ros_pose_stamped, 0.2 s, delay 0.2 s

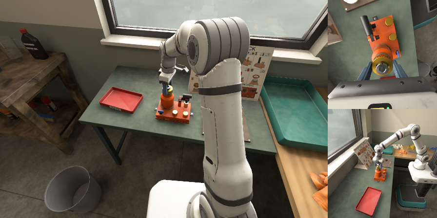R 605 183 157, 0 0 -100, -95 32 0, 56. Base. Camera 1 156 684, 65 5 -75, 8 -100 0
pose: {position: {x: 0.6048, y: 0.1825, z: 0.1570}, orientation: {x: -0.583, y: 0.812, z: 0.000, w: 0.001}}
gripper: {position: 0.0564}
base: {forward: 0.0000, left: 0.0000, turn_left: 0.000}

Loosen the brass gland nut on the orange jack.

pose: {position: {x: 0.6058, y: 0.1827, z: 0.1577}, orientation: {x: -0.896, y: 0.445, z: -0.003, w: 0.000}}
gripper: {position: 0.0446}
